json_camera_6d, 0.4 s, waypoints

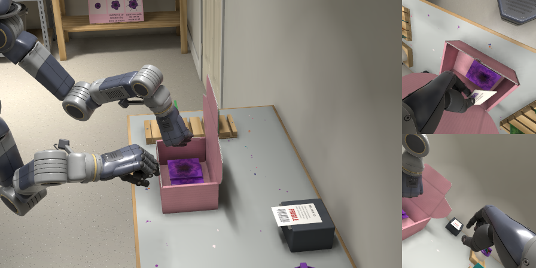R -117 98 1342, 57 54 62, 73 -68 -7, 9, tips 15 29 124, 15 63 125, 6 44 75, -10 40 66, -22 39 60. L -50 11 1687, 45 18 88, -10 -97 24, 0, tips 15 -39 124, 17 -50 125, 6 -45 63, -10 -42 56, -22 -41 51. Base. Camera 1041, 0 -85 -53
{"right": {"position": [-0.117, 0.098, 1.342], "rotation": [-0.385, -0.484, 0.785, 0.726, -0.684, -0.066], "gripper": 0.009, "thumb": [0.015, 0.029, 0.124], "index": [0.015, 0.063, 0.125], "middle": [0.006, 0.044, 0.075], "ring": [-0.010, 0.040, 0.066], "little": [-0.022, 0.039, 0.060]}, "left": {"position": [-0.050, 0.011, 1.687], "rotation": [-0.887, 0.193, 0.418, -0.096, -0.965, 0.243], "gripper": 0.000, "thumb": [0.015, -0.039, 0.124], "index": [0.017, -0.050, 0.125], "middle": [0.006, -0.045, 0.063], "ring": [-0.010, -0.042, 0.056], "little": [-0.022, -0.041, 0.051]}, "base": [0.000, 0.000, 0.000]}

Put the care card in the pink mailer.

{"right": {"position": [-0.117, 0.098, 1.342], "rotation": [-0.385, -0.485, 0.785, 0.726, -0.684, -0.066], "gripper": 0.009, "thumb": [0.015, 0.029, 0.124], "index": [0.015, 0.064, 0.125], "middle": [0.006, 0.044, 0.075], "ring": [-0.010, 0.040, 0.066], "little": [-0.022, 0.039, 0.060]}, "left": {"position": [-0.049, 0.052, 1.718], "rotation": [-0.886, 0.188, 0.425, -0.089, -0.966, 0.243], "gripper": 0.000, "thumb": [0.018, -0.051, 0.120], "index": [0.018, -0.043, 0.123], "middle": [0.006, -0.045, 0.063], "ring": [-0.011, -0.042, 0.057], "little": [-0.021, -0.041, 0.051]}, "base": [0.000, 0.000, 0.000]}
